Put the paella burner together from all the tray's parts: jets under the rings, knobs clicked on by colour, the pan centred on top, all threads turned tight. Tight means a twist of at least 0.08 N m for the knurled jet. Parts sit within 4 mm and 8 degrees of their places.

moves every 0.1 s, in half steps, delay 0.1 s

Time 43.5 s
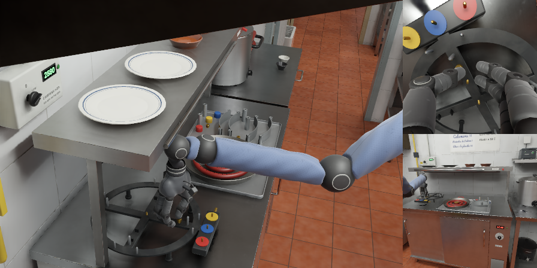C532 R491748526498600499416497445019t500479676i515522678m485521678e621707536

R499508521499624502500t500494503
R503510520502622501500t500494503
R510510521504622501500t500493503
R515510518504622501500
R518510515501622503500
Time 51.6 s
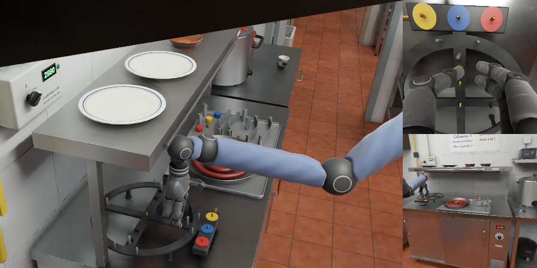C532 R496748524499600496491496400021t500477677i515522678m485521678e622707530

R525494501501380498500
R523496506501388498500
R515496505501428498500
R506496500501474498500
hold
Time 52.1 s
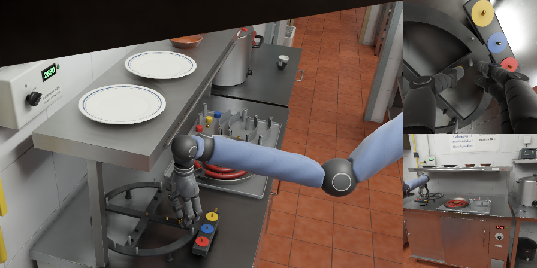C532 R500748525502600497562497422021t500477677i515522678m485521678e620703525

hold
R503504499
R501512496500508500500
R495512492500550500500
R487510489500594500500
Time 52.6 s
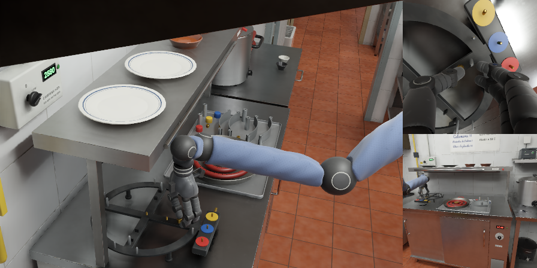C532 R499749524501600498550497414020t500479676i515522678m485521678e620704527

R482510491500616500500
R480510497500622500500t500497502
R482508502499624502500
R483508506499624502500
R485510512499622502500t500495502
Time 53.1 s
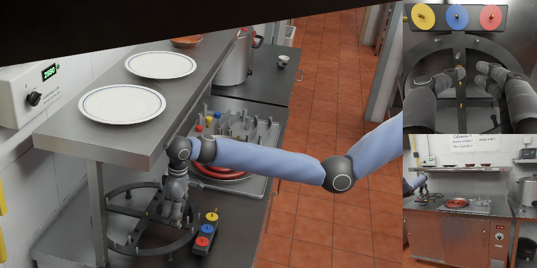C532 R493749524499600498447497415019t500480676i515522678m485521678e621707533

R490510516499622502500t500495502
R493510519501622503500t500495502
R499510521501622503500t500495503
R505510521501624503500t500494503
R510510519501622503500
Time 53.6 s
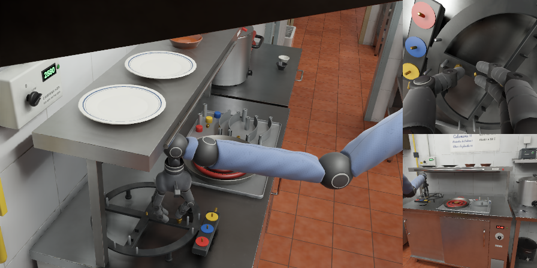C532 R490749530497600500400497508020t500479676i515522678m485521678e621707540

R513510517502624501500
R518510515502622501500
R521510512504624501500t500493502
R523510506504622501500
R525510503504624501500
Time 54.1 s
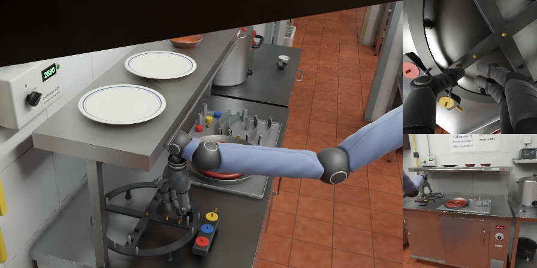C532 R494749534499600502463498593020t500479676i515522678m485521678e620707546

R526510499504622499500t500493503
R525510494503622499500t500492503
R522508491503614499500
R517500494503576499500t500491503
R508494496503522497500
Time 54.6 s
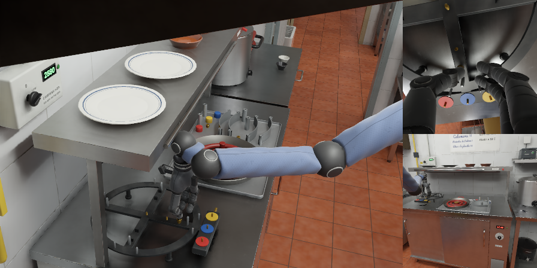C532 R499749534501600502556498583020t500478676i515522678m485521678e618704551

R496492501503458499500t500491503
R486494503500406500500t500493502
R484496503500384500500t500501500
R483494500499380502500t500505498
R482496496499380502500t500506498
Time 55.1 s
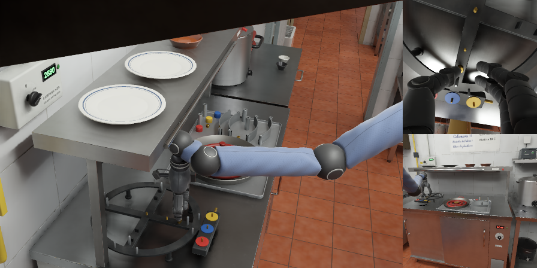C532 R495748534500600503483497598026t500473678i515522678m485521678e620706548

R484498490497380501500t500505498
R485496484499380502500
R487496483499380502500
R493496478497380501500
R497496478497380501500
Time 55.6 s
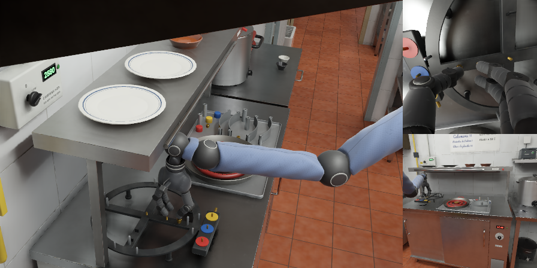C532 R491748531497600502408497539022t500477677i515522678m485521678e621708542

R503496475497382501500
R508496477497380501500
R512496479498378499500
R516498480500380500500
R519496483498380499500
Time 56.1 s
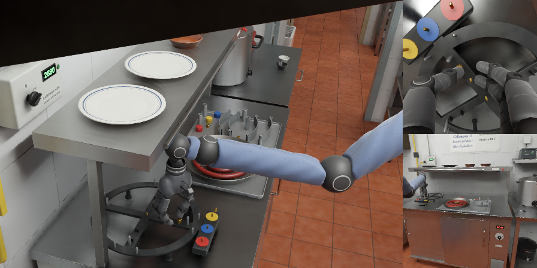C532 R492748525497600498432497427021t500477677i515522678m485521678e622708534

R522498487498382499500
R524496492498380499500
R524496498498380499500
R523494502498382499500
R521494506500388500500e473466486
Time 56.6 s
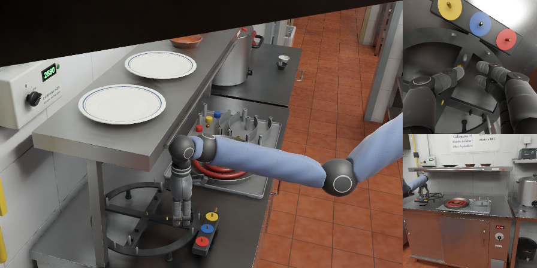C532 R498748524501600496535496406021t500477677i515522678m485521678e621705527

R516496504501430498500e478472496
R506496500501474498500
hold
hold
R503504497
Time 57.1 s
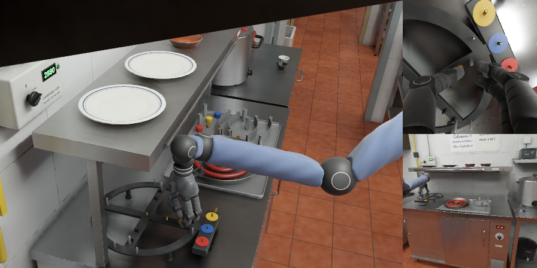C532 R499748525502600497562497422021t500477677i515522678m485521678e619703525

R503512497500508500500
R496512494500548500500
R489510490500592500500
R484510492500616500500t500499501
R482510496500620500500
